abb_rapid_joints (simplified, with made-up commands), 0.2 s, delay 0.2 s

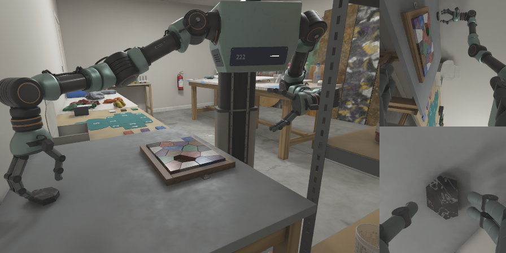R joints 17 60 51 56 -86 1, 395 -708 46, 0 0 -100, 82 -57 0, 67, tips 0 -43 146, 12 42 147, -12 41 147. L joints -41 11 134 89 -83 92, 203 28 162, 0 -99 -15, -4 -15 99, 126, tips 0 75 145, 12 -74 147, -12 -74 147. Torso joints 769. Base. Camera 948 -392 328, -95 13 -27, 14 99 -3
T_ROB_R: MoveAbsJ [17.2,59.7,50.6,55.8,-85.7,1.1], v10, fine, tool0;
T_ROB_R: g_MoveTo 67.5;
T_ROB_R: Set_thumb [0.0,-43.1,145.7];
T_ROB_R: Set_index [11.5,41.6,146.5];
T_ROB_R: Set_middle [-11.5,41.3,146.6];
T_ROB_L: MoveAbsJ [-40.9,11.1,134.2,89.4,-82.5,91.7], v10, fine, tool0;
T_ROB_L: g_MoveTo 126.1;
T_ROB_L: Set_thumb [0.0,75.1,145.5];
T_ROB_L: Set_index [11.5,-74.1,146.5];
T_ROB_L: Set_middle [-11.5,-74.1,146.5];
Set_torso [769.1];
Set_base [0.0,0.0,0.0];

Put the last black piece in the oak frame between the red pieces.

T_ROB_R: MoveAbsJ [18.6,57.2,47.3,53.3,-83.6,-0.2], v80, fine, tool0;
T_ROB_R: g_MoveTo 52.3;
T_ROB_R: Set_thumb [0.0,-34.8,145.7];
T_ROB_R: Set_index [11.5,33.4,146.5];
T_ROB_R: Set_middle [-11.5,33.2,146.6];
Set_base [-0.1,0.1,0.0];
